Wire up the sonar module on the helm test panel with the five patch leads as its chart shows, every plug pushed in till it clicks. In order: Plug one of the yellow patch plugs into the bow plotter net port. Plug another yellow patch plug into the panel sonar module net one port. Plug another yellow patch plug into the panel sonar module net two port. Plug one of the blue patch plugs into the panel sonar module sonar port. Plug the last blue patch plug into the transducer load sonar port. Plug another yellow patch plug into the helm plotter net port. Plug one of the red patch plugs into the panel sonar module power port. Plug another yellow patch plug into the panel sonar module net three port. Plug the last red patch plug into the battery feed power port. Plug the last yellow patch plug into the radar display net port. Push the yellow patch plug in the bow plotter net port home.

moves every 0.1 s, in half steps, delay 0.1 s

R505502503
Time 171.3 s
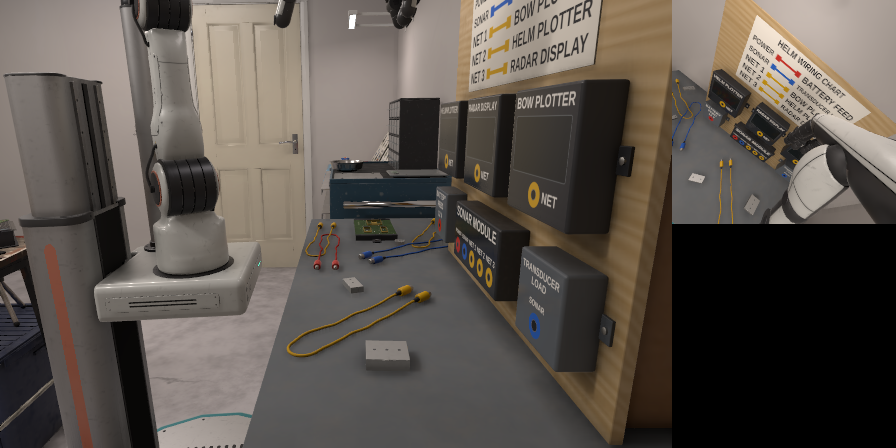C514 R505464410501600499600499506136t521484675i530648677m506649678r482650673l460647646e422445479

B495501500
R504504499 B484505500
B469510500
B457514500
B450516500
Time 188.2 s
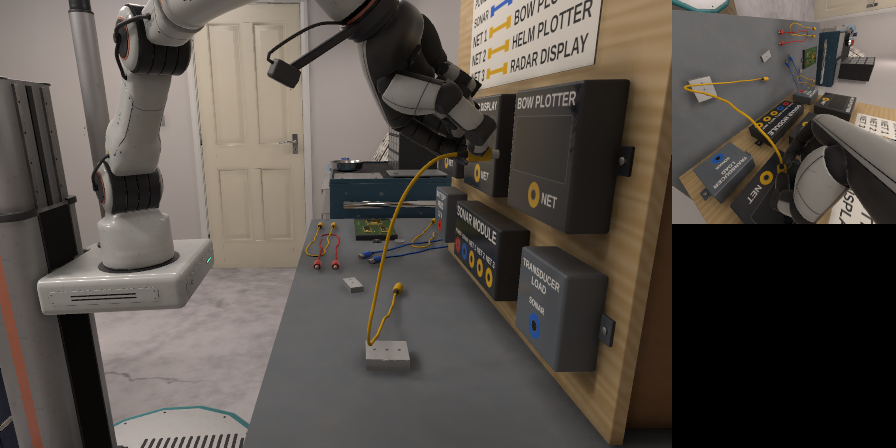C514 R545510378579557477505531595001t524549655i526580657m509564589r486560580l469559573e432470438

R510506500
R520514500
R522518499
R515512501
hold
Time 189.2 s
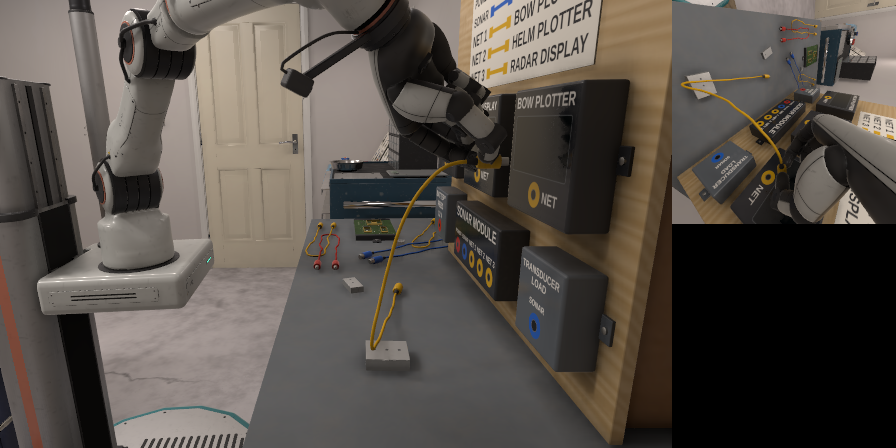C514 R548512378579557477505531595001t524549655i526580657m509564589r486560580l469559573e434472437

hold
hold
hold
R511520496500496502500
R519538492500494502500
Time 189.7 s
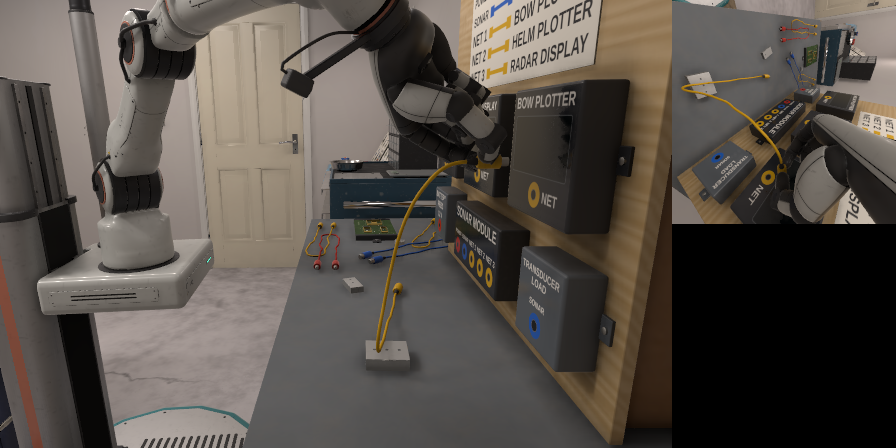C514 R548512378579557477505531595001t524549655i526580657m509564589r486560580l469559573e434472437

R525550491500492502500
R525542493500492500500
R525528495
R526510497
R522500497
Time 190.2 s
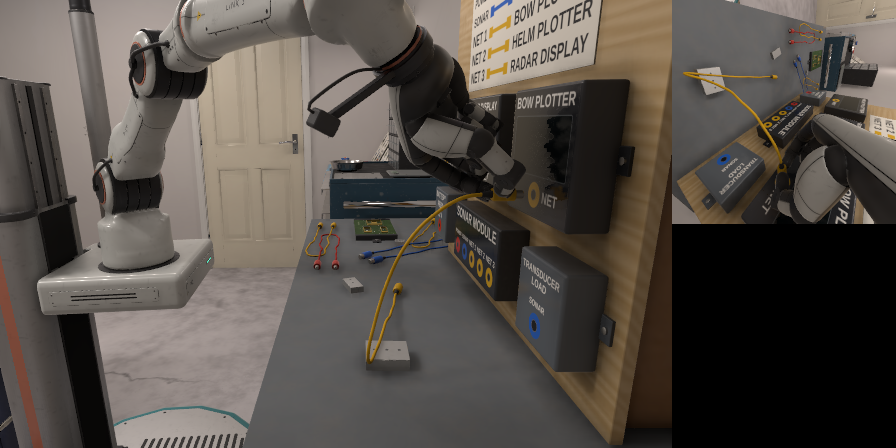C514 R553522376580558483499531595001t524549655i526580657m509564589r486560580l469559573e440481432

R520500498
R518500496
R518502498
hold
hold
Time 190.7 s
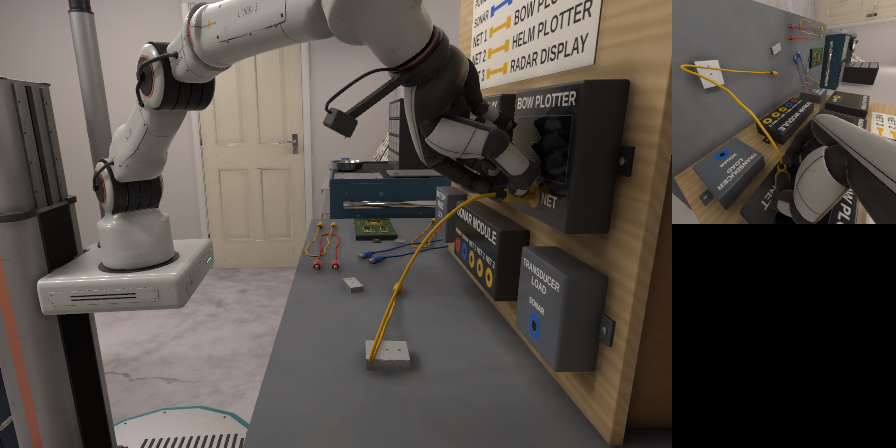C514 R557522376580558482499531595002t524549655i526580657m509564589r486560580l469559573e443485431

hold
R514502497500500498500
R518500498
R522500497i503482490
R526502497
R526506497
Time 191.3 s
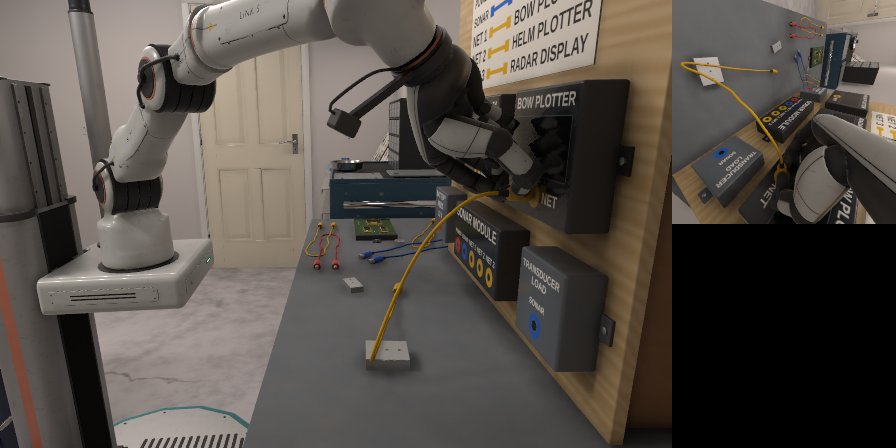C514 R558521376580557482499531595001t525550654i530580657m509564589r486560580l469559573e443486430

R524506499
R522502499t506519490i491485492
R521500502
R521500502t505517492i491486493
hold
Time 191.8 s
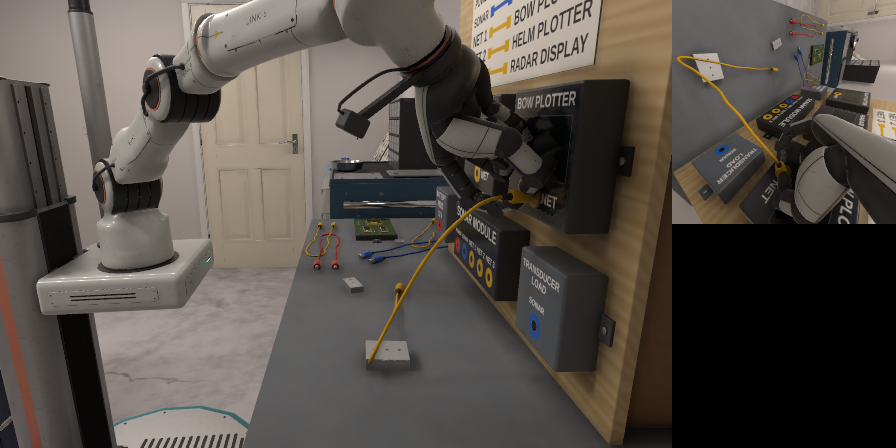C514 R560522375580557482500531595000t522551653i539578655m509564589r486560580l469559573e445490429

hold
Ri495482489
hold
hold
hold
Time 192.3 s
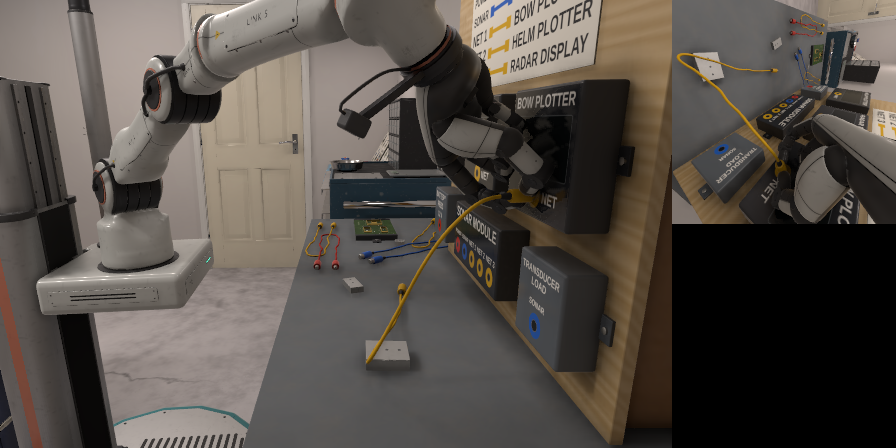C514 R560521375580557482499531595000t524552653i536580657m509564589r486560580l469559572e445490429

R511502502
R505502503
R506500501501500506500
R510498500500500510500
R514500499500498508500
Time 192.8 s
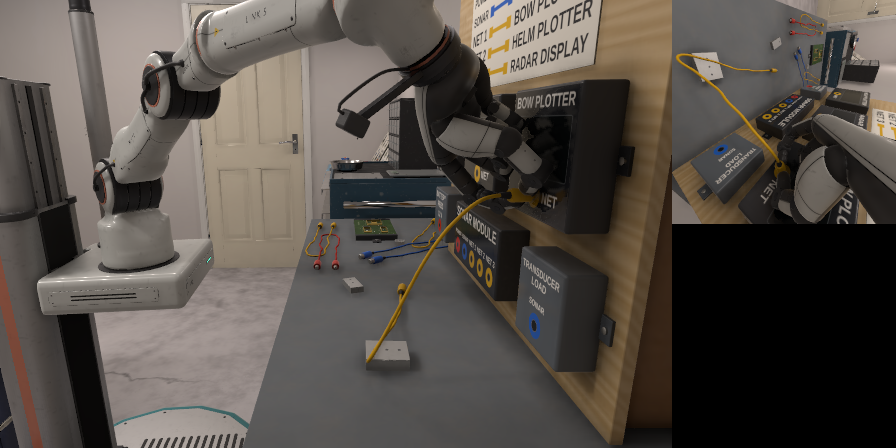C514 R560521375580558482500531595000t524551653i536579657m509564589r486560580l469559572e445490429

R518500498
R522500497
R524500499
R524500499501504504500
hold
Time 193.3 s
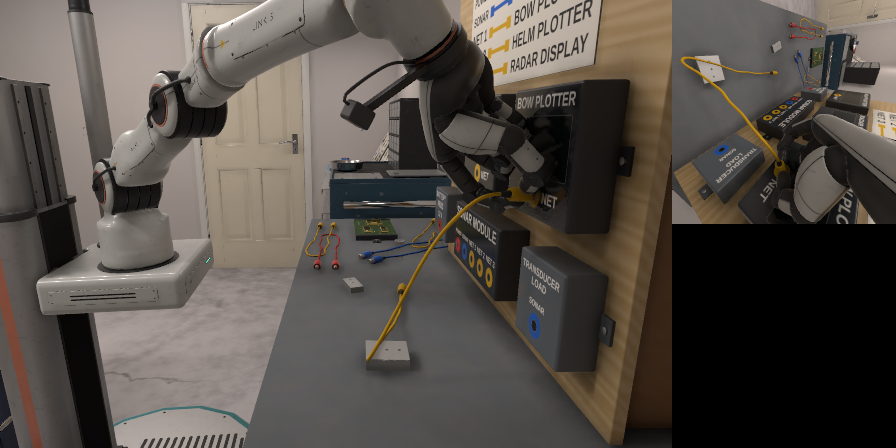C514 R560521375579559483497532595000t524552653i537580657m509564589r486560580l469559572e448496427

hold
R510502500t502512494i493483490
R500502502504502507500t500504499i496493497
R498502502t500499500i501500500
Rt501499500i501501500
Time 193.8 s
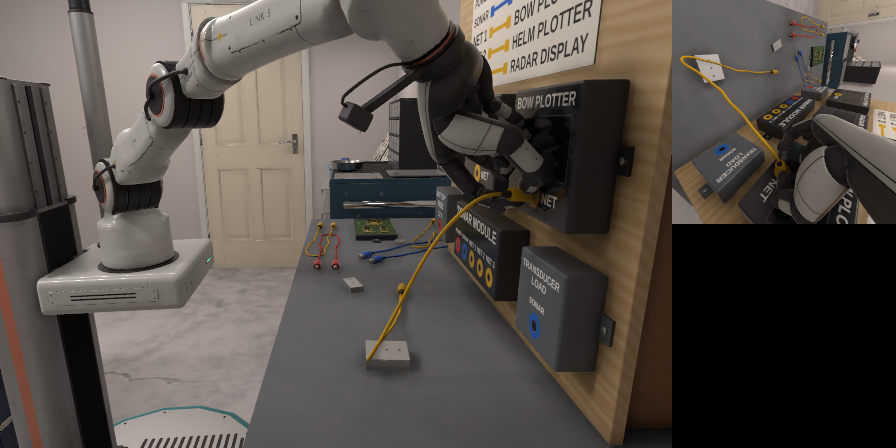C514 R560521375579559482498531595000t524552653i536580657m509564589r486560580l469559572e446492428

Rt501499500i501502500
R504502499t501498500i501502500
R496506501500504498500t501494501i499506500m500499505r500499502l501498503
R486510501499510494500t501492502i494508500m500498510r500495505l500499505
R484510501499510494500t500494501i491506499m500497511r500498508l501496506
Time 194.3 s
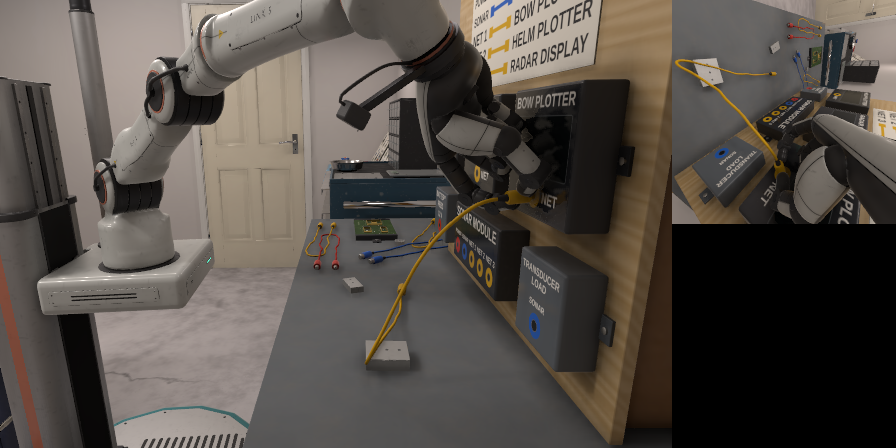C514 R559522376578560481499531595005t525548654i537584657m509564590r486560580l469559573e445488430

R492506502499506496500t499499500i491502499m499499509r500499505l501498507
Rm499500506r500500504l501499506
Rt500501500i497500500r500500503
Ri498500500m500500502r500500503l500500503
R503502497r500500503
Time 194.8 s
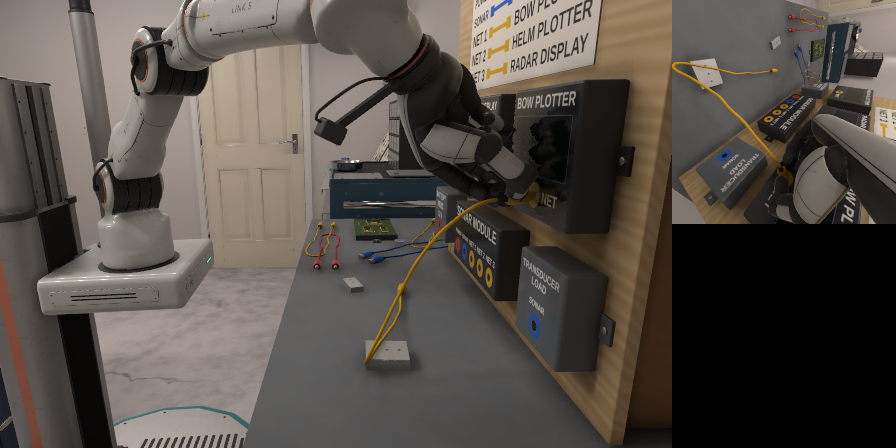C514 R556523376579557477505531595011t524543654i526590657m508562604r486557589l470556583e440479434

R501504496r500500503
R499504494
hold
hold
hold
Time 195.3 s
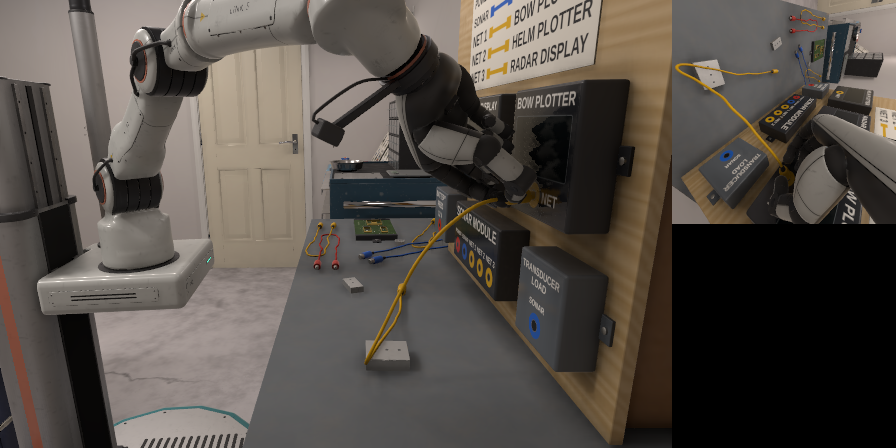C514 R555523375579557477505531595011t525543655i525590657m509562605r486557593l469555585e439479433

Rt500505500i500495500r500500501
hold
Ri501495500
Rt500502500i501495500
Rt500502500i501495500
Rt500503500i500495500
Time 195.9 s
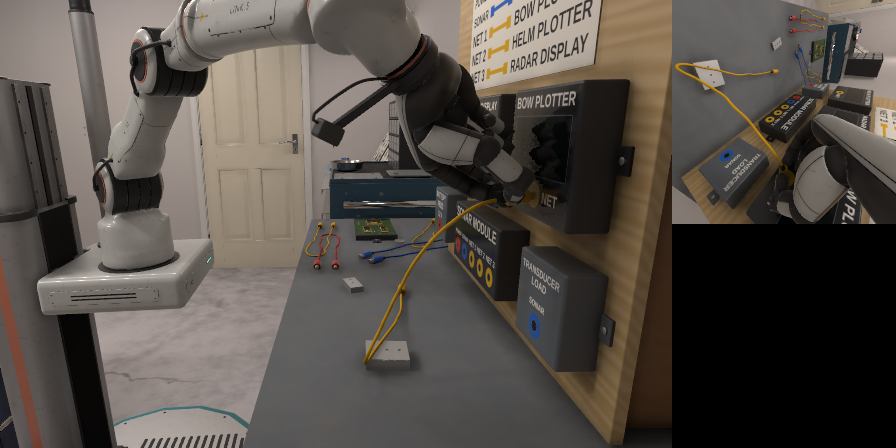C514 R555523375579557477505531595003t525548655i526584657m509561605r486557594l469555585e440479433

Rt500502499i500496498r500500499
Rt501509495i502490494m500500497r500500496l501501497
Rt502516491i503484490m500500495l501501496
Rt502518491i503483490r500500496
R506500501t502518492i504481490m500500495r500500496l501501496
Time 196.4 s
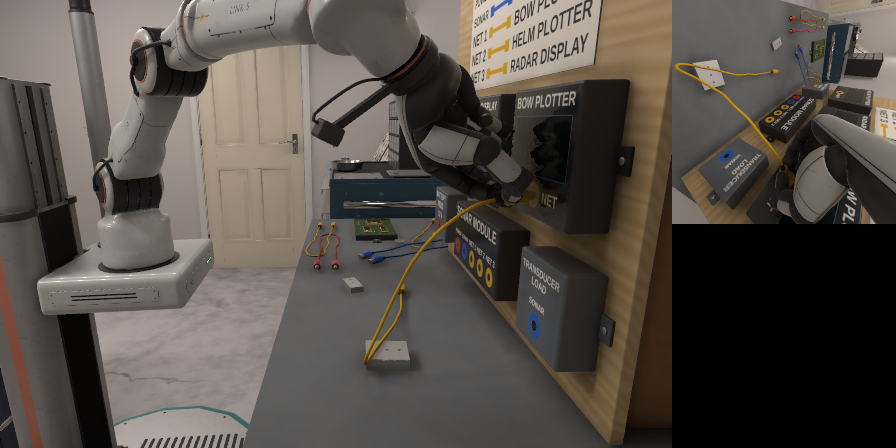C514 R555523375579557477505531595000t525550654i526582656m509562601r486557590l470556581e440479433

R507496503m500500496r500500496
R511496504m500500496r500501496l501501497
R520500506t502519491m500500496r499501496l500501497
R528500504t505518491i491487492m500500496r499501496l500501497
R529498504t505517492i492488494m500500496r499501496l500501497
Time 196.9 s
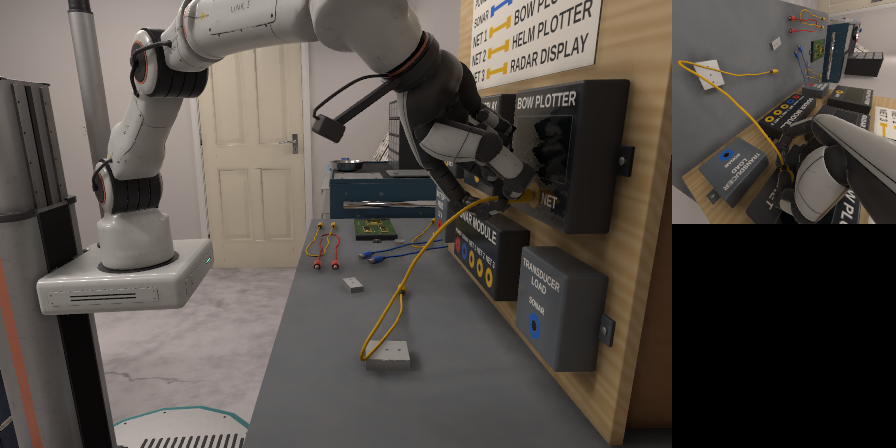C514 R556523375579557477505531595000t522554653i537576654m509562594r486558584l470558576e440480433

R531496504i495485492m500501496l500501497
R536488507i500489496r500502498
R539490508t501510496i499492498m500502498
R541488510t501508498i499495500m500501501r500502500
Rt500505499i497497501m500500502r500501501l501499502
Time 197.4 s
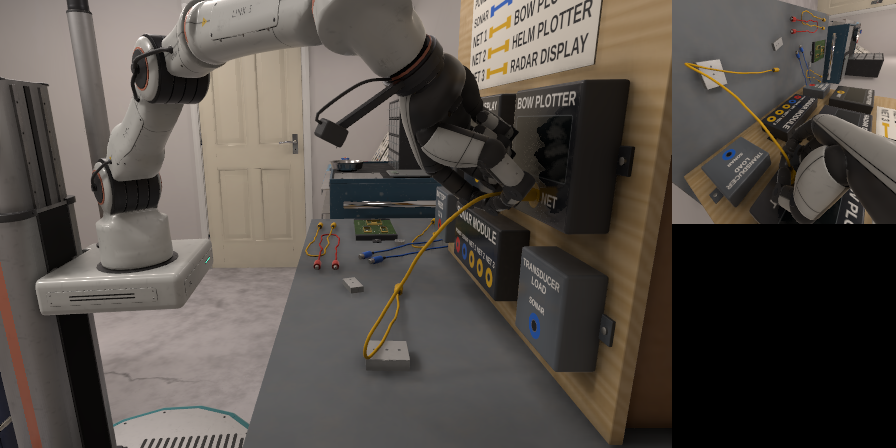C514 R556524374579558478504531595000t525556651i529572651m509563589r486560580l469559573e441482432

Rt501502501i499500503m500499504r500500503l501499503
R543484511t500500502i498503504m500499505r500499504l501498504
Rt500500502m500499505r500498504l501499504
Rm500500505r500499504l500499503
R531482512t500500502i498505506m500500503l500500502
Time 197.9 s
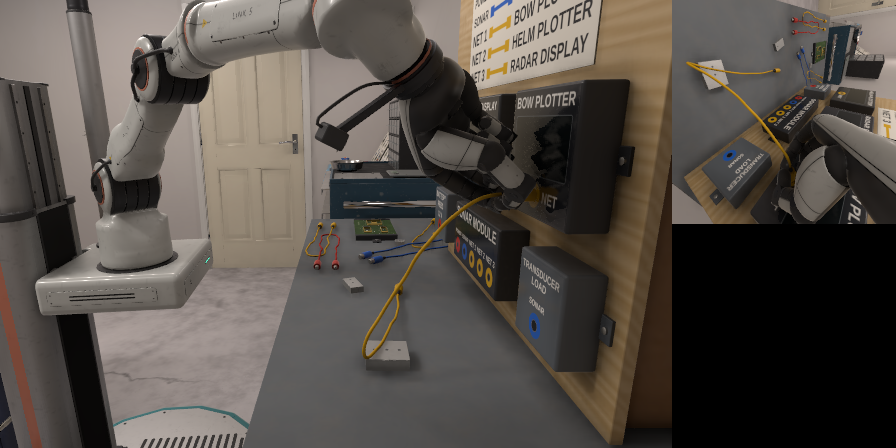C514 R556525374579557478504531595000t525554652i528571650m509562596r486558586l470557578e441482432

R513482514t500495502i497512506m500500503r500500503l500499502
R505484513t500490502i497518506m500500503r500498505l501498504
R508486511t500489502i497520506m500501505r500498505l501498504
Rt500492501i496521507m500500503r500500503l500500503
Rm500500503r500500502l500500502
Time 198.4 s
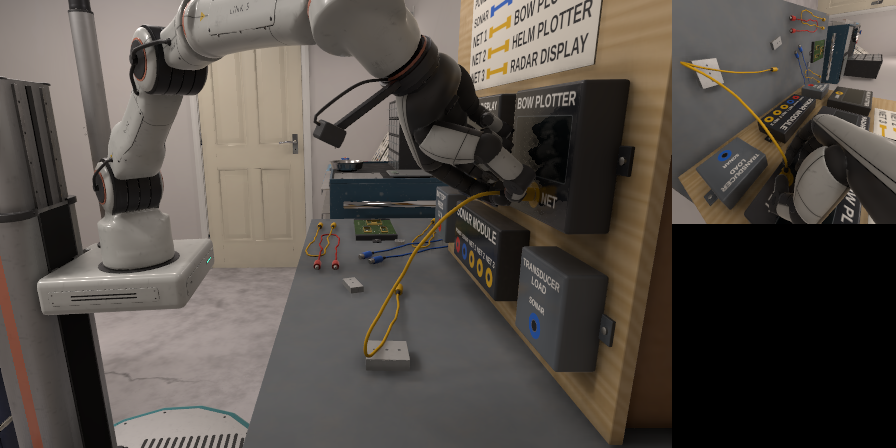C514 R556522376580556478505531595011t524543655i525589656m509563602r486557592l470555583e440478434

R500502498i499502500m500500502
R496498499i500498499m500500502
R479484506500500502500
R452462514502502502500i500498500
R434454526507508505500
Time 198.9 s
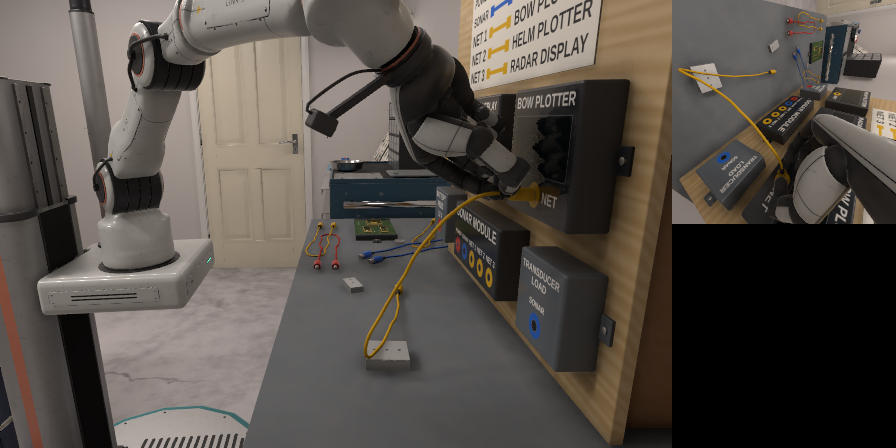C514 R552520377579557477505531595015t524541655i524593657m509562605r486557594l470555584e438477435

R436470538517516511500
R454492544524522515500
R470508543526524517500
R480516541528524515500
R484522540528526515500
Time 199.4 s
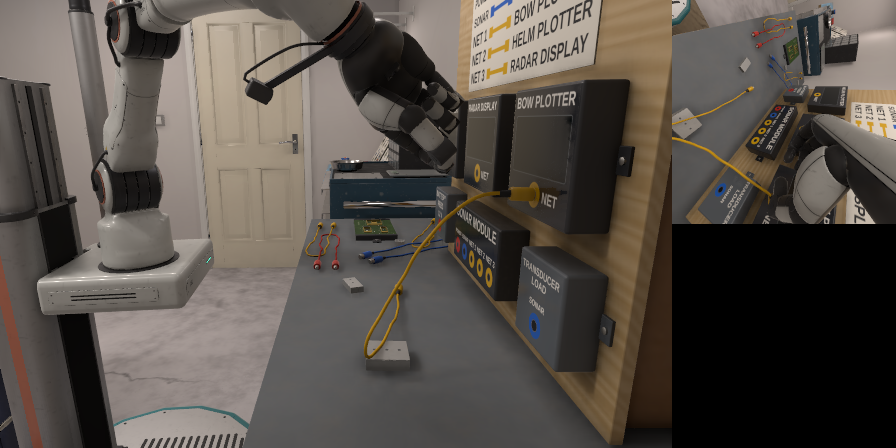C514 R537516386568569475520515597015t524541655i524592657m509562605r486557594l470555584e426462445

R488524539528526515500
R492526540527526513500
R496528538525526513500
R496530538525526513500
R498532537525526513500
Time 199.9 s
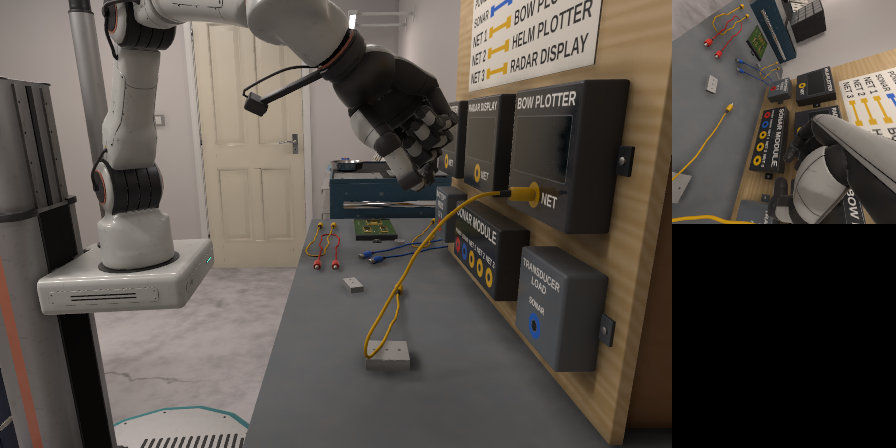C514 R533523397552583478544496590015t524541655i524592657m509562605r486557594l470555584e423457451

R498534537525524513500
R500534539525524513500
R500536537525526513500
R500534537525526513500
R500534537525526513500
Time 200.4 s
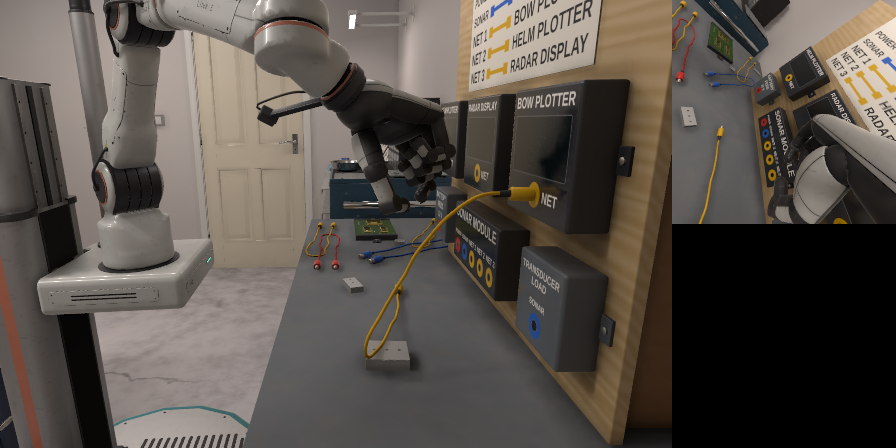C514 R531532407536592489566483573015t524541655i524592657m509562605r486557594l470555584e421455455

R500534537525526511500
R499536535525528511500
R499536535525528513500
R499536535525526513500
R499536533523526512500
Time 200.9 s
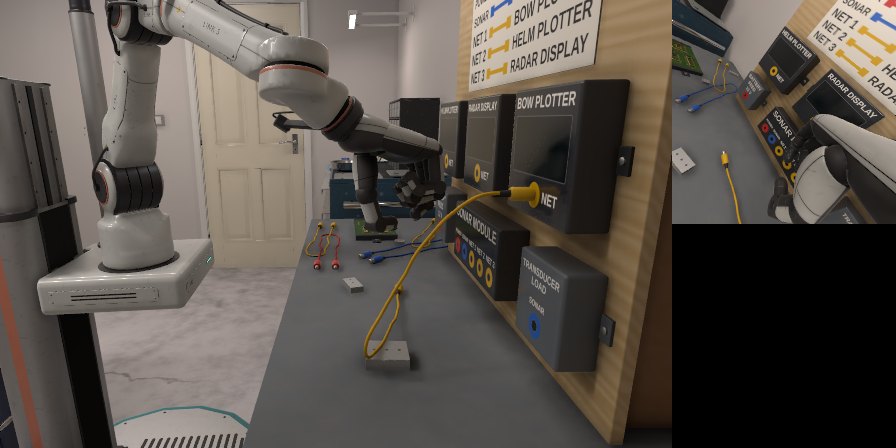C514 R529542418523597504585478548015t524541655i524592657m509562605r486557594l470555584e421454458

R497538533523526512500
R497538533523526513500
R497538533523526513500
R496540531523528513500
R496542531523528513500
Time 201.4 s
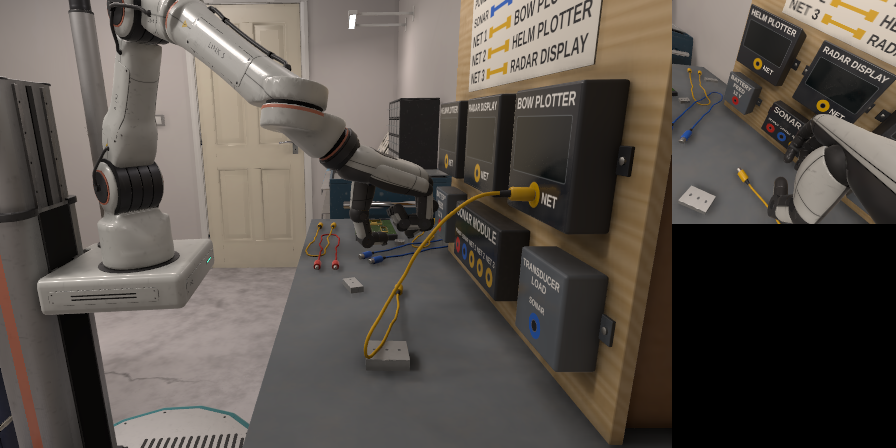C514 R527551428514597522596481520015t524541655i524592657m509562605r486557594l470555584e420453460

R498542527523528513500
R497542523523528513500
R494544518523528512500
R493548514523526512500
R493548508521522510500
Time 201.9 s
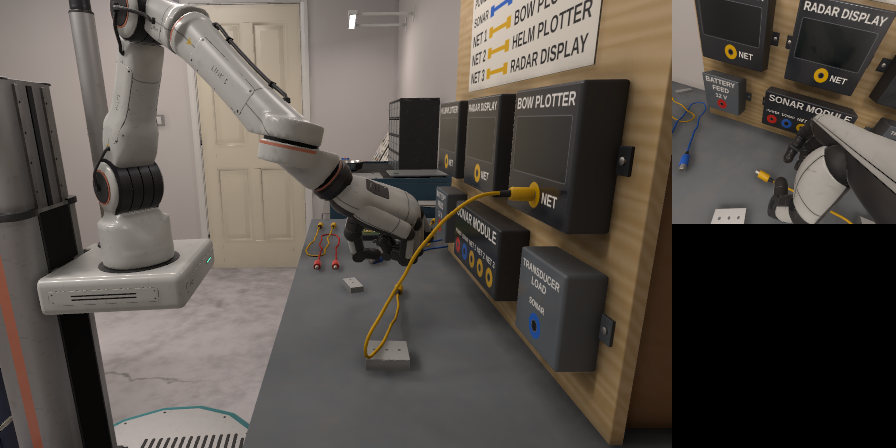C514 R525563435511591540599493491015t524541655i524592657m509562605r486557594l470555584e422454460

R498546500516518507500
R500536498509510504500
R500522500503504503500
R500510500500502502500
R502506502
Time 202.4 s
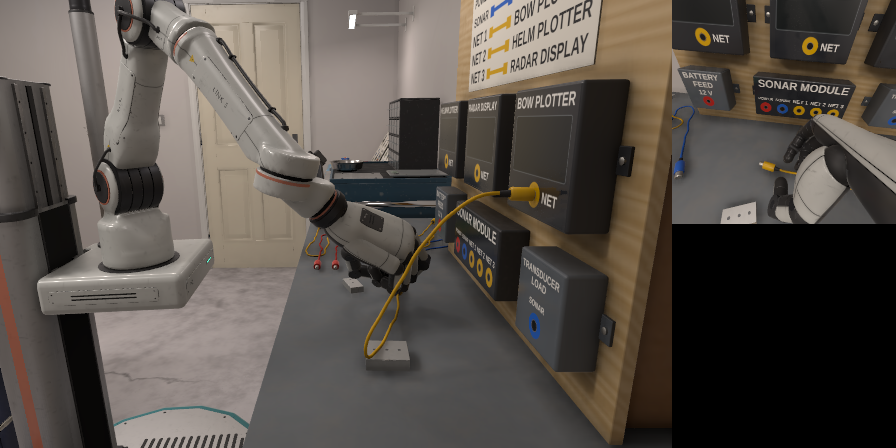C514 R524571436511587549598500479015t524541655i524592657m509562605r486557594l470555584e425456457

hold
hold
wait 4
R500502500
hold
hold
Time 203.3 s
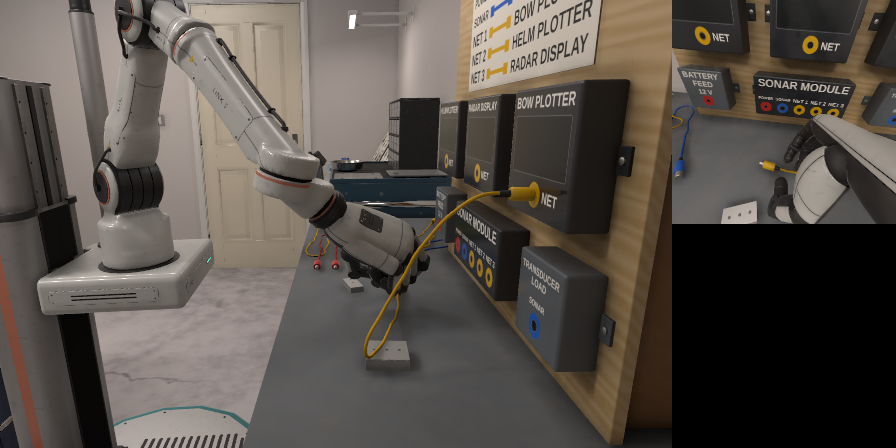C514 R524571436511587549598500479015t524541655i524592657m509562605r486557594l470555584e425456457

hold
R532524524
R557544545
R544548536
R517536513
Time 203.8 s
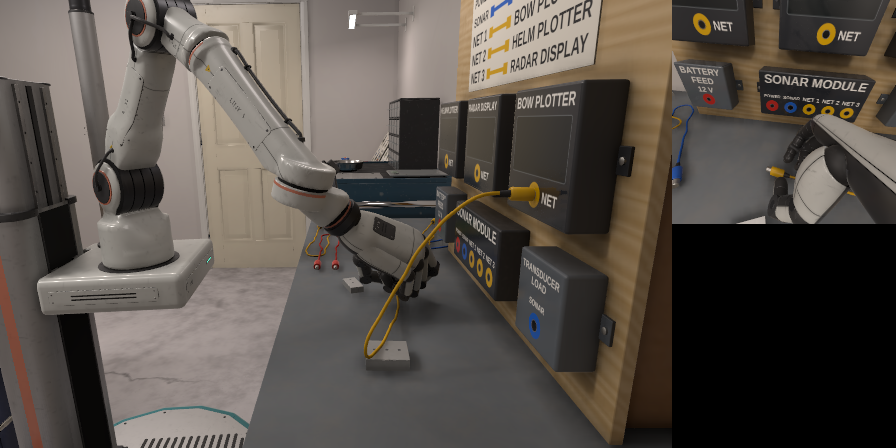C514 R531577443510587549598500480015t524541655i524592657m509562605r486557594l470555584e429458457

R504524499
R502518500
R504512499500502500500
hold
hold
